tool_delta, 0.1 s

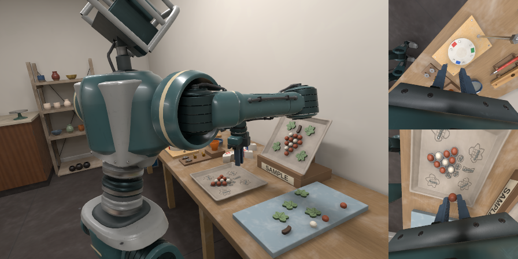R 157 407 889, 0 100 0, 58 0 81, 19. L -160 306 1369, 1 100 0, 53 -1 85, 30. Base. Camera 528, -2 27 96, 100 8 0

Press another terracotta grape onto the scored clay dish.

R531491539500500500497 B500500500
